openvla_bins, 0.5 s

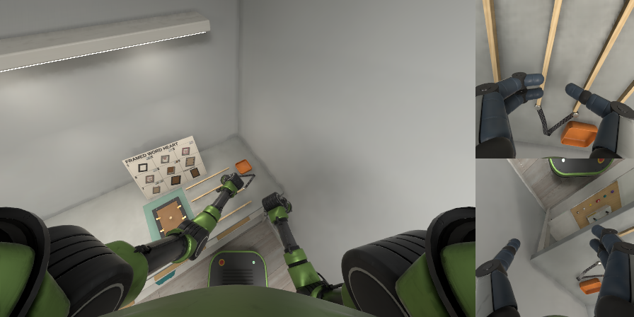R 221 304 896, -2 50 87, -100 4 -5, 111, tips 0 -65 146, 12 64 147, -12 63 146. L -60 209 1029, 0 59 81, -63 -62 46, 29, tips 0 24 130, 12 -23 130, -12 -23 130. Base. Head 0 55. Camera 1018, 1 -58 -82

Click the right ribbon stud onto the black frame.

131 128 129 128 127 129 225 128 128 128 128 128 128 128 128 128 131 127 129 128 127 129 60 128 128 128 128 128 128 128 128 128 151 83 115 128 128
